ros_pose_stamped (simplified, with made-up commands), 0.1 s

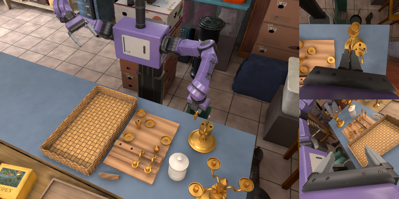R 399 -152 434, 16 74 -66, 88 -41 -24, 94. L 479 517 249, -33 6 -94, 20 98 0, 9. Base. Camera 1272 596 1101, -64 -28 -72, -40 92 1
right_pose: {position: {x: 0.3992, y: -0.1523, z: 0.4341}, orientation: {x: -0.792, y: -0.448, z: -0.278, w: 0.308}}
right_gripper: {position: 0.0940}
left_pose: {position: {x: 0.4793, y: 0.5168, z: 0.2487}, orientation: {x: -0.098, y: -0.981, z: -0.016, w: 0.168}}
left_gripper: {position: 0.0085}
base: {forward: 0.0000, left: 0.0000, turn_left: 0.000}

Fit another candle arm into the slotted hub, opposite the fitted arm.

right_pose: {position: {x: 0.3992, y: -0.1526, z: 0.4340}, orientation: {x: -0.792, y: -0.448, z: -0.278, w: 0.308}}
left_pose: {position: {x: 0.4666, y: 0.5347, z: 0.2545}, orientation: {x: -0.016, y: -0.984, z: -0.004, w: 0.175}}
left_gripper: {position: 0.0000}
